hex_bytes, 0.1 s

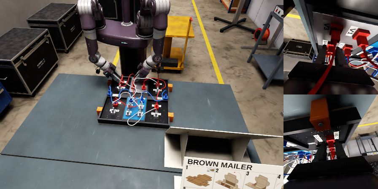R -151 768 957, 65 76 -7, 9 1 100, 30. L -34 746 941, -57 82 6, -11 0 -99, 30. Base. Camera 837, 0 69 72, 100 0 0

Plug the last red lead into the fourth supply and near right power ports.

7ED804796800800800AED7F47F778F800800800AEB800800800
